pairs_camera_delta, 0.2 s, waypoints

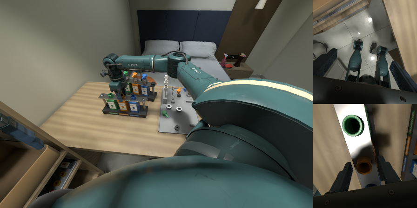R -203 -45 625, 0 71 70, 13 -69 71, 53. L -295 113 190, 0 71 71, 71 -50 50, 110. Base. Head -45 45. Camera 544, 0 -71 -71

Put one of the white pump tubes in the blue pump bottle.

R: position x=+8 y=-18 z=-15 rotation rx=+0.0 ry=+0.9 rz=+0.9 | L: position x=+0 y=+0 z=+0 | base forward=+0 left=+0 turn_left=+0.0 | head pan=+0.1 tilt=+0.0
